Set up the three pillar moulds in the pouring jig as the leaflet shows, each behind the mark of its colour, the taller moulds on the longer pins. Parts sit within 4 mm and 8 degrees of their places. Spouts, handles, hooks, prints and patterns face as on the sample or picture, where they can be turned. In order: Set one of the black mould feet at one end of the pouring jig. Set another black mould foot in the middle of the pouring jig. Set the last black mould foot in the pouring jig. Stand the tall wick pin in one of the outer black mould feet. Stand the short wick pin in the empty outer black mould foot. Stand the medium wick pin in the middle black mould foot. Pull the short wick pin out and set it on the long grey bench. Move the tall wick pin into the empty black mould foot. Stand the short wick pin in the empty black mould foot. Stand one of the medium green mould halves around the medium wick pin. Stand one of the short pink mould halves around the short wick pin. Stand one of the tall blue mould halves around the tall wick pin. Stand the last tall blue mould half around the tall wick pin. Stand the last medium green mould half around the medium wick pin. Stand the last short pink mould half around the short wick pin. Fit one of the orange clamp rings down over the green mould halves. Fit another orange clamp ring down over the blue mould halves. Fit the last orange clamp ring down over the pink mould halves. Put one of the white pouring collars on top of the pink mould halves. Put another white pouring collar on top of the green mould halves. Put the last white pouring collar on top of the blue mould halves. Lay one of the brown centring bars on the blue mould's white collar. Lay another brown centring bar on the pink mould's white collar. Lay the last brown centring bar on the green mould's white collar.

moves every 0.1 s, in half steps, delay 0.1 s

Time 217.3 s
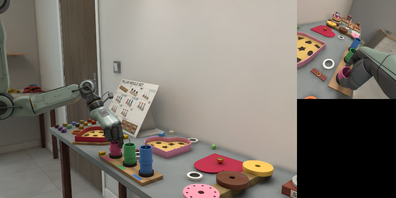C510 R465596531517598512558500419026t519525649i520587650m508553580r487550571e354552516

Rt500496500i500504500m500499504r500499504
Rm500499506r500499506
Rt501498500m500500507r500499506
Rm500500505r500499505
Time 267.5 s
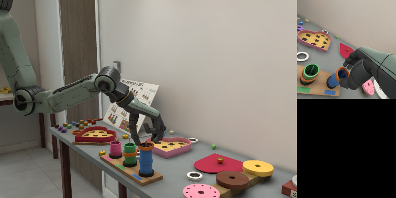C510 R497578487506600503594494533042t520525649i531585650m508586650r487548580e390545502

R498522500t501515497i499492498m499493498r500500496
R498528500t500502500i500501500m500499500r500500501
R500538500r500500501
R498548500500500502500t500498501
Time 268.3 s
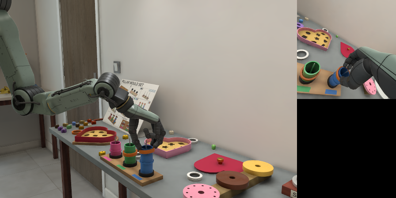C510 R497583487507600502594493533037t521529648i531584650m508587650r487548579e389545503

Rt498496502m499497500
Rt498496501i500502501m500498500
R498538500t499502500i500499500m500496499r500500499
R496520499t499503500i500498500r500500497
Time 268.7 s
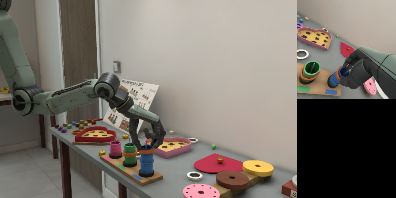C510 R497583487507600502594493533038t521529648i530584650m508587650r487548579e389545503

R494502499r500500496
R496498499
Rt499498500i500502500m500498500r500500503
Rm500498500
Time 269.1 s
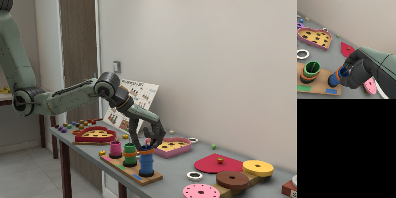C510 R497583486505600502594494533038t520529649i530583650m508587650r487548576e389546503

Rt499498500m500497500
hold
hold
Rm500498499
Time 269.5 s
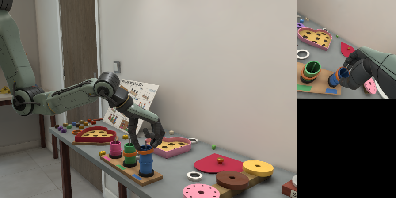C510 R497583487506600502594494533040t519526649i531585650m508586650r487548580e389546503

R500502500
hold
Rt500501500
hold
Rt500502500
hold
Rt500497500i500504500m499503500
Rt500495500i500505500m499505500
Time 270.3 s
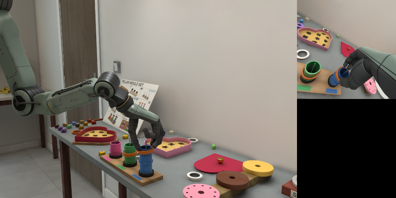C510 R497583487505600502594494533040t519526649i531585650m508586650r487548580e389545503

Rt500494500
Rt500497500m500503500
Rm501501500
Rt500501500
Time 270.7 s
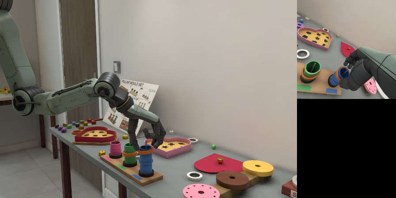C510 R497583487505600502594494533051t519521649i531590650m508591650r487548580e389545503

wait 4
R500498500
hold
hold
hold
R500492500
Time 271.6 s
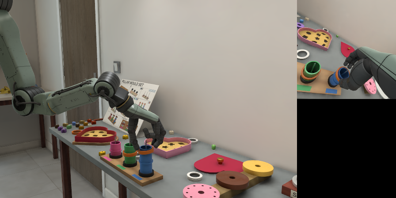C510 R497583486505600502594494533050t519522649i531590650m508591650r487548580e389545503

R498486500
R498488500
hold
hold
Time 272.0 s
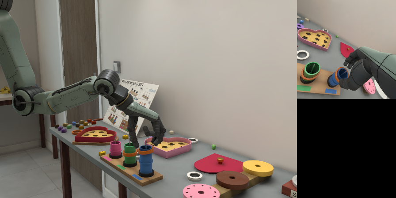C510 R497580486506600502594494533050t519522649i531590650m508591650r487548580e389545502

hold
Rt500496500i500503500m500503500
Rt500494500i500506500m500506500
Rt500494500
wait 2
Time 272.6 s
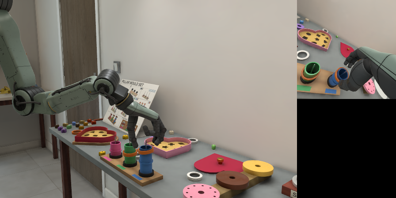C510 R497580486505600502594494533059t519517649i531595650m508596650r487548580e389545502

hold
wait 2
R500508502496500499500
R500514502493500496500
R499516504491500494500
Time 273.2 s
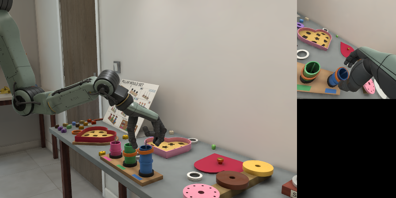C510 R497582486506600500594494533062t519516649i531596650m508597650r487548580e389545503

R499516504491500494500
R498518502491500494500
R500514502493502494500
R500508502
